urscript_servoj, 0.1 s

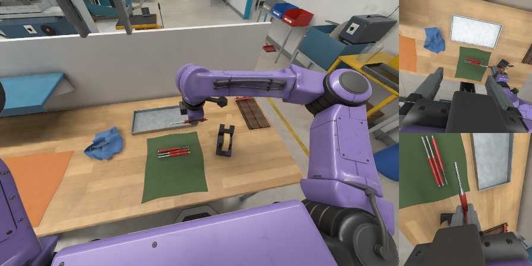R joints 108 32 87 111 -54 -106 23, 463 -51 176, 26 -1 -97, 97 0 26, 12. L joints 144 -1 31 32 44 -151 81, 545 144 457, 0 0 -100, 0 -100 0, 94. Torso joints 711. Base. Head -10 55. Camera 121 -13 576, 56 -10 -82, -17 -98 0
servoj([1.8923, 0.5512, 1.5127, 1.9421, -0.9434, -1.8586, 0.4075]) # right
rq_move(223) # right
servoj([2.5063, -0.0155, 0.5393, 0.5602, 0.7689, -2.6404, 1.4157]) # left
rq_move(0) # left
set_torso([0.711])
set_base([0.000, 0.000, 0.0000])
set_head([-0.1735, 0.9604])

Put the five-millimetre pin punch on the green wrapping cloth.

servoj([1.8982, 0.3709, 1.4968, 1.9182, -0.9566, -1.8182, 0.5429]) # right
rq_move(255) # right
servoj([2.5092, -0.0131, 0.5393, 0.5687, 0.7592, -2.6279, 1.4066]) # left
set_base([0.000, 0.000, -0.0005])
